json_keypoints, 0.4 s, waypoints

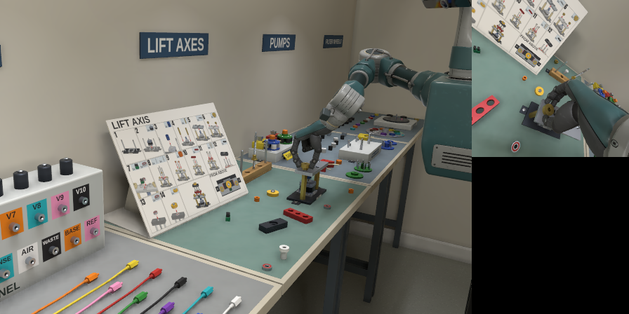R 433 -34 120, -2 -1 -100, 99 -10 -2, 23, tips 13 28 124, 24 65 125, 6 67 125, -10 43 56, -22 42 51. Base. Camera -11 1234 504, 45 -85 -27, -87 -48 5
{"arm": {"points": [435.8, -33.3, 239.5, 411.7, -32.2, 120.0, 454.3, -36.4, 119.0], "thumb": [13.2, 28.2, 124.2], "index": [23.8, 65.2, 125.4], "middle": [6.1, 66.7, 124.7], "ring": [-10.0, 42.9, 56.2], "little": [-22.1, 41.9, 50.9]}, "base": [0.0, 0.0, 0.000]}

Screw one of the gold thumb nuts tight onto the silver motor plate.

{"arm": {"points": [434.7, -33.5, 241.5, 423.5, -41.7, 121.7, 442.5, -26.9, 121.3], "thumb": [15.8, 43.5, 120.2], "index": [22.9, 56.5, 123.6], "middle": [6.0, 59.2, 123.2], "ring": [-9.8, 40.2, 60.2], "little": [-20.4, 40.0, 55.3]}, "base": [0.0, -0.1, 0.000]}
